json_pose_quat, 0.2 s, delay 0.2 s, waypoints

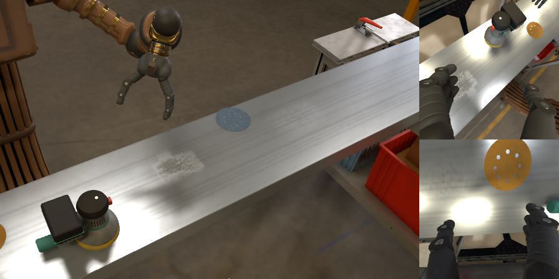R 699 -236 1114, 0 0 -100, 0 100 0, 126, tips 0 -75 145, 23 74 147, 0 74 147, -23 74 147. L 573 315 1243, 31 -46 -83, -70 -70 12, 116, tips 0 67 145, 23 -66 147, 0 -66 147, -23 -66 147. Camera 1417 -108 2069, -56 44 -71, 55 83 9
{"right": {"position": [0.699, -0.236, 1.114], "rotation": [0.000, 0.001, -1.000, 0.001], "gripper": 0.126, "thumb": [0.000, -0.075, 0.145], "index": [0.023, 0.074, 0.147], "middle": [0.000, 0.074, 0.147], "ring": [-0.023, 0.074, 0.147]}, "left": {"position": [0.573, 0.315, 1.243], "rotation": [0.162, 0.890, -0.351, 0.240], "gripper": 0.116, "thumb": [0.000, 0.067, 0.145], "index": [0.023, -0.066, 0.147], "middle": [0.000, -0.066, 0.147], "ring": [-0.023, -0.066, 0.147]}}

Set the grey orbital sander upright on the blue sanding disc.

{"right": {"position": [0.699, -0.237, 1.114]}, "left": {"position": [0.636, 0.241, 1.222], "rotation": [0.177, 0.830, -0.455, 0.269], "gripper": 0.115, "thumb": [0.000, 0.068, 0.145], "index": [0.023, -0.066, 0.146], "middle": [0.000, -0.066, 0.146], "ring": [-0.023, -0.066, 0.146]}}
